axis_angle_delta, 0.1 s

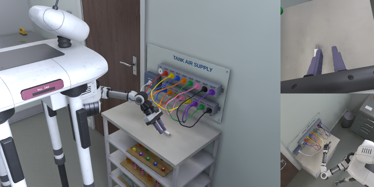R 630 -124 46, 19 -61 -77, -98 -15 -13, 22. Base. Camera -256 -932 924, 59 66 -47, 75 -66 0

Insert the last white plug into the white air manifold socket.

position: 2.6 -0.2 0.0; rotation: -0.31 -0.55 0.78 0.3
base: 0.0 0.0 0.0
